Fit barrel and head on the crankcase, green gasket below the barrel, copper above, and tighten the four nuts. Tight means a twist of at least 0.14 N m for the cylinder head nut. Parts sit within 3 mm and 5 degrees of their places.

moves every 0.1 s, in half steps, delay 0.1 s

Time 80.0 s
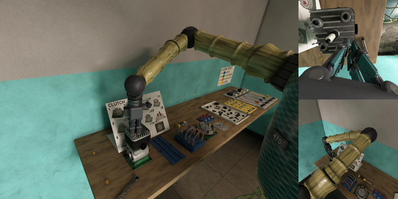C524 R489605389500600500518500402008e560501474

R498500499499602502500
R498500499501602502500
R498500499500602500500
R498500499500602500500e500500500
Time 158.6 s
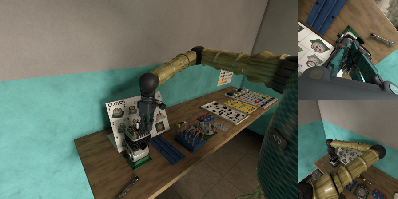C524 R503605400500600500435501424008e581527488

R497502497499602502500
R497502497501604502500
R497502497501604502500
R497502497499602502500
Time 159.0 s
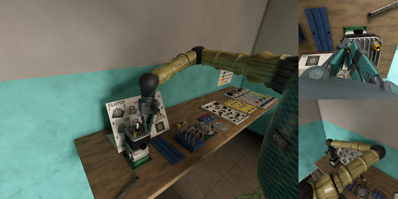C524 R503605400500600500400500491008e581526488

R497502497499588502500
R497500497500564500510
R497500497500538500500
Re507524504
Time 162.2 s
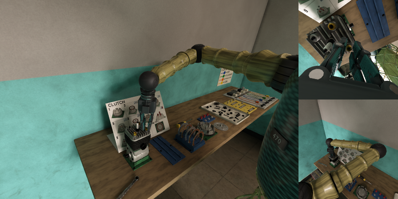C524 R502603399500600500600500502018e581523488

R499500498500400500500
R499498498500400500500e498498499
R499500498500400500500
R500502500502400499500
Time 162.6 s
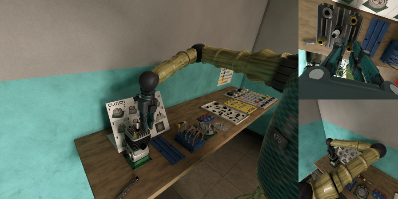C524 R502603399500600500570501571018e581522488

R502504499502400499500e500502500
R499502498500400500500
R500504500500416500500
R500504500500440500482
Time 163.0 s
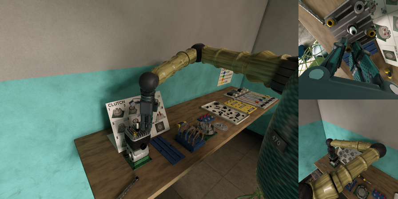C524 R502604400500600500506500600018e581522488

R501508498500464500500
R499504498500486500500
hold
hold
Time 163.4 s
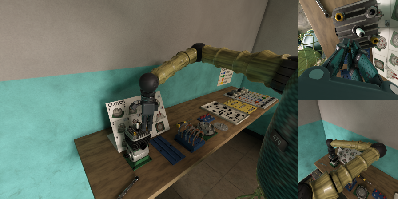C524 R503605400500600500490500599008e581522488

hold
R498500499501544502500e500508500
R498500499501586502500
R497500497500600500500
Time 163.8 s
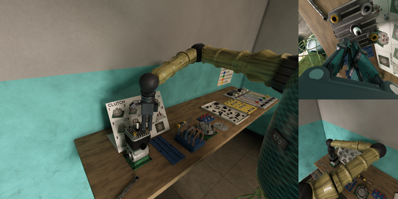C524 R503605400500600500521500598008e581523488

R497500497500602500500e498508499
R497500497501602502500
R497500497501604502500
R497500497501604502500
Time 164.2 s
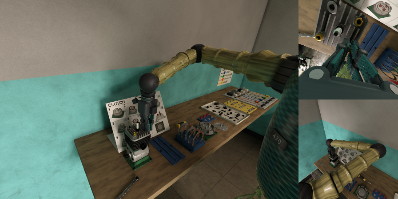C524 R503605400500600500583500555008e580523488

R497500497501604502500e503510503
R497500497499604502500
R497500497499604502500
R497500497499602502500e502510501
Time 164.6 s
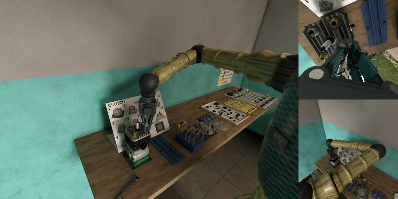C524 R503605400500600500598500481008e581524488

R497500497501604502500
R497500497499604502500
R497500497499604502500e502508501
R497500497501602502500
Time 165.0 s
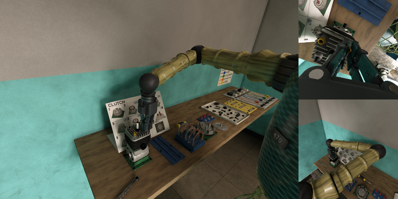C524 R503605400500600500557500418008e581526488

R497500497501602502500
R497500497499602502500e500508500
R497500497499604502500
R497500497499604502500
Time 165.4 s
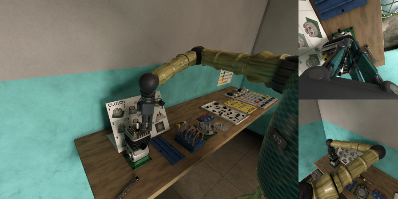C524 R503605400501600500483500401008e581527488

R497500497501596502500
R497500497501574502500
R497500497501550502500
R497500497499526502500
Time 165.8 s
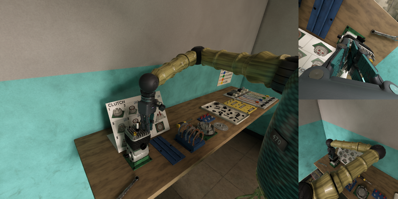C524 R503605400500600501434501425008e581526488

Re502516501
R497500497500506500500
R497500497500504500500
hold
